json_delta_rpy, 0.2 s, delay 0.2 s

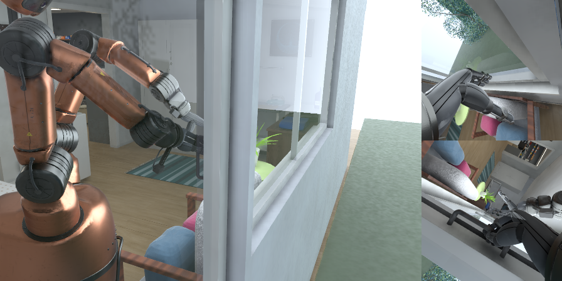R 441 -179 1397, 89 -3 -46, 3 100 0, 0, tips 12 39 102, 19 42 105, 4 30 99, -9 33 99. L 476 -23 1369, 0 0 -100, -100 0 0, 81, tips 13 10 103, 18 -89 104, 3 -89 105, -11 -90 102. Camera 142 -1086 1691, 32 91 -27, 94 -33 1

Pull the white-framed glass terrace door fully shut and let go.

{"right": {"position": {"x": 1.3, "y": 0.4, "z": 0.2}, "grip": 0.15, "thumb": {"thumb_x": 0.0, "thumb_y": -15.9, "thumb_z": 1.4}, "index": {"index_x": 1.1, "index_y": 13.4, "index_z": -0.2}, "middle": {"middle_x": 0.0, "middle_y": 15.9, "middle_z": 3.5}, "ring": {"ring_x": 0.0, "ring_y": 16.5, "ring_z": 1.9}}, "left": {"position": {"x": 0.1, "y": -0.2, "z": 0.0}}}
